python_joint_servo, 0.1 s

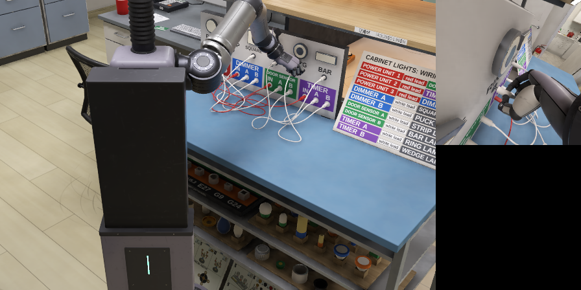R joints 125 28 -5 74 107 57 -17, 524 -501 1002, 38 -32 -87, -65 -76 0, 1, tips 14 29 89, 16 47 91, 5 38 53, -8 36 47. Torso joints 836. Base. Camera -1279 -173 1796, 85 -2 -52, -2 -100 1
arm.servo_j([2.175, 0.483, -0.089, 1.296, 1.861, 0.990, -0.301])
arm.gripper.move(0.001)
arm.move_thumb(0.014, 0.029, 0.089)
arm.move_index(0.016, 0.047, 0.091)
arm.move_middle(0.005, 0.038, 0.053)
arm.move_ring(-0.008, 0.036, 0.047)
torso.move(0.836)
base.move(0.000, 0.000, 0.000)

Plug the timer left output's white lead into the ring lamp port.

arm.servo_j([2.144, 0.447, -0.119, 1.280, 1.853, 0.951, -0.219])
arm.gripper.move(0.000)
arm.move_thumb(0.019, 0.049, 0.078)
arm.move_index(0.021, 0.028, 0.077)
